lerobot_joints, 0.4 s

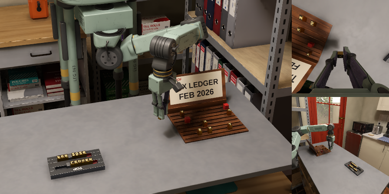R joints -67 109 72 109 66 100 -70, 652 61 111, 0 1 -100, 39 -92 -1, 16. Torso joints 598. Base. Camera 1943 -467 998, -81 29 -51, 34 94 0
{"j1.pos": -66.7, "j2.pos": 108.6, "j3.pos": 72.2, "j4.pos": 109.1, "j5.pos": 66.4, "j6.pos": 100.3, "j7.pos": -70.4, "grip.pos": 14, "t1.pos": 598.3, "forward.pos": 0.0, "left.pos": 0.0, "turn_left.pos": 0.0}

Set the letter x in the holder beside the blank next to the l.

{"j1.pos": -51.9, "j2.pos": 106.8, "j3.pos": 72.0, "j4.pos": 105.8, "j5.pos": 68.4, "j6.pos": 102.2, "j7.pos": -49.2, "grip.pos": 10, "t1.pos": 598.8, "forward.pos": 0.0, "left.pos": 0.0, "turn_left.pos": 0.0}
